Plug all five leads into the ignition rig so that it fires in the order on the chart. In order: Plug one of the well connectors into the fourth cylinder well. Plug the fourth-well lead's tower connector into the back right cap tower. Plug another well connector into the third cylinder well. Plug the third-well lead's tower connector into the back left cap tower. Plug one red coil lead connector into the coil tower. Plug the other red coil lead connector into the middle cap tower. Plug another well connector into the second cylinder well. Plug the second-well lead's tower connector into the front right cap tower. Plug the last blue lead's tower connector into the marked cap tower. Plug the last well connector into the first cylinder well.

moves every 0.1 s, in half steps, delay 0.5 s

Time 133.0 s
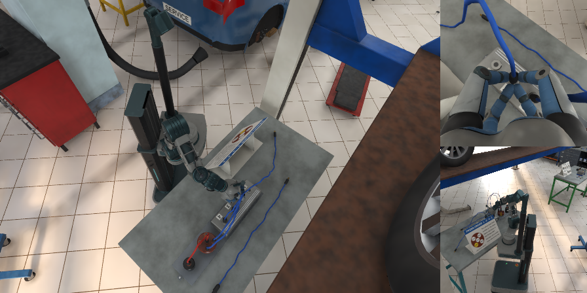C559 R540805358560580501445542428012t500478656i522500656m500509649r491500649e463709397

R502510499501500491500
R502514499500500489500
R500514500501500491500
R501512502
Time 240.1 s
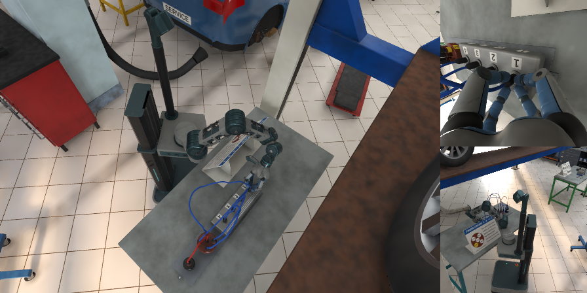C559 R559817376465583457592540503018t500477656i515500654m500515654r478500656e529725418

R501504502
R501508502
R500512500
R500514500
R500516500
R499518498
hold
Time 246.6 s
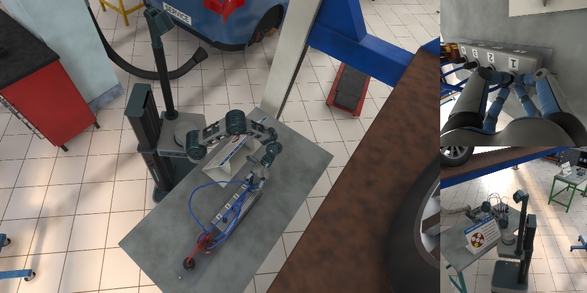C559 R560819376465583456592540503017t500479656i515500654m500515654r476500657e530727418

Ri496500498m500496498r514500494
hold
Rt500503499i501500501m500501501r507500498
Rt500502499r505500498
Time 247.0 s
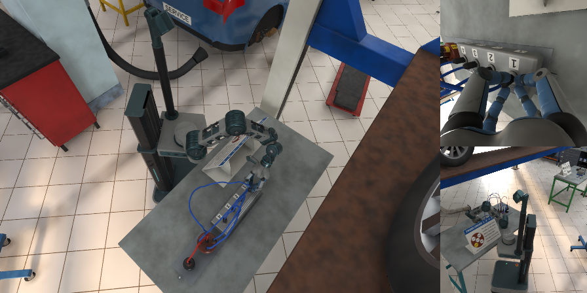C559 R560818376466583457592540504016t500479656i514500653m500514653r476500657e529727418

R499502498t500501500i501500500m500501500r502500499
R500500500t500499500r499500500
R500500500502500499500t500497500i502500500m500502500r497500500
Rt500495500i505500500m500505500r495500500
R501500502t500480501i521500503m500521503r481500501
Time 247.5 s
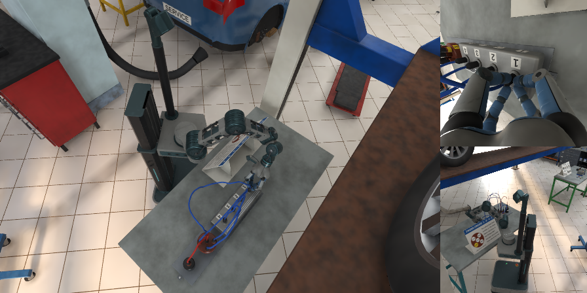C559 R560816376466583457592540503013t500481655i512500653m500512653r479500656e529726418

R504498505t500475501i527500504m500527504r475500501
R512496515t500483501i523500503m500523503r483500501
R517496524i514500502m500514502r493500501
R524490532r499500500
R530482536500498500500
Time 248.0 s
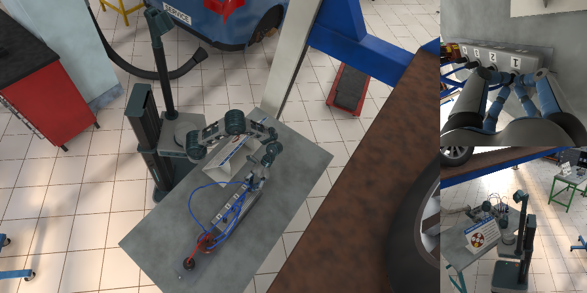C559 R560816376466584457592539503018t500478655i515500653m500515653r476500656e529726418

R541474536502492499500i502500500m500502500
R550472533504484499500
R555490523506472498500i501500500m500501500
R555510512504462499500
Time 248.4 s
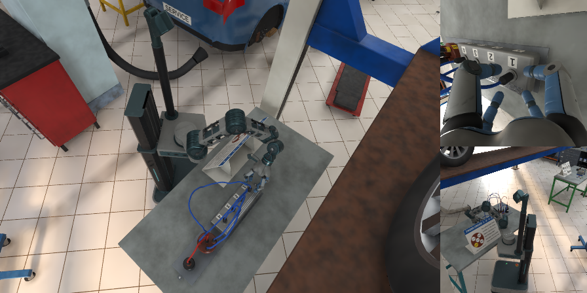C559 R562816379466584457592539503067t500455657i541500657m500541657r455500657e530726420

R551510505499462498500
R545498507496466499500
R532486507494474500500
R520480503494482502500
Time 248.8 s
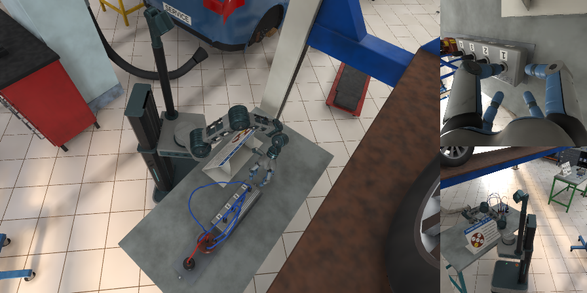C559 R570811386469585457592538509070t500455657i544500657m500544657r455500657e534726425

R509484501
R504494499
hold
hold
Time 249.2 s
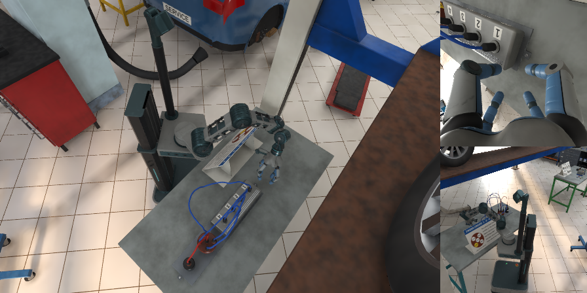C559 R581812388481585451586538533070t500455657i544500657m500544657r455500657e536726428

hold
hold
hold
hold
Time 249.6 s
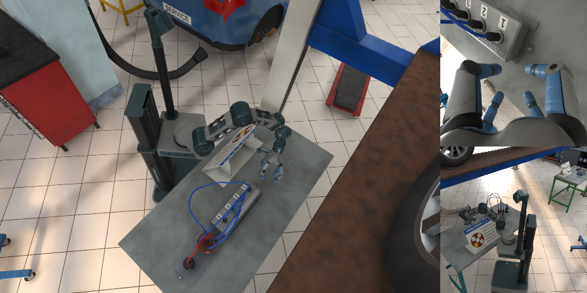C559 R584809389485584447583540539070t500455657i544500657m500544657r455500657e537725430

hold
hold
hold
hold
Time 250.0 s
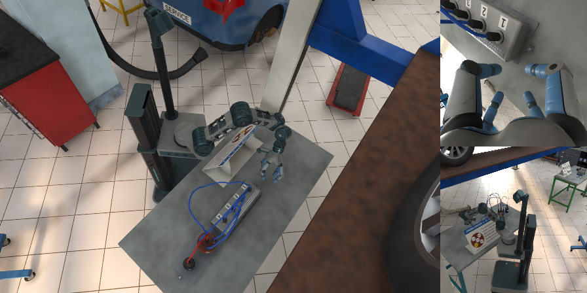C559 R584809388485584447583540539070t500455657i544500657m500544657r455500657e537725430

hold
hold
hold
hold
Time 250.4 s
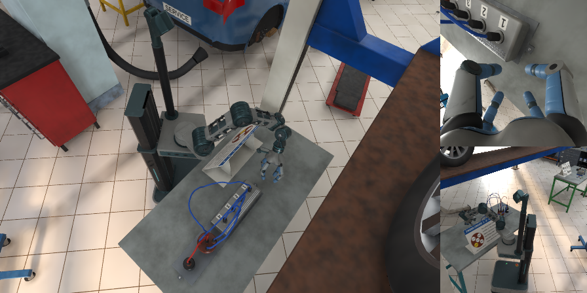C559 R584809388485584447583540539070t500455657i544500657m500544657r455500657e537725430

done
